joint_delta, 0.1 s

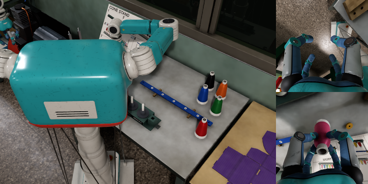R joints 73 45 -76 105 -99 83 -93, 424 -147 138, 0 0 -100, 98 -21 0, 32, tips 0 -21 122, 22 0 122, 0 24 122, -24 0 122. L joints 68 95 -51 119 -73 95 -5, 360 394 325, 1 0 -100, 66 -75 0, 58, tips 0 35 123, 35 0 123, 0 -36 123, -36 0 123. Torso joints 503. Base. Camera -783 -255 1116, 69 0 -72, -1 -100 -1

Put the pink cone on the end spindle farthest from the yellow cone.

R504543512573516514530485t500529480i461500471m500459470r538500472 L500500500499500500499501t500501500i501500500m500500500r500500500 B500500500
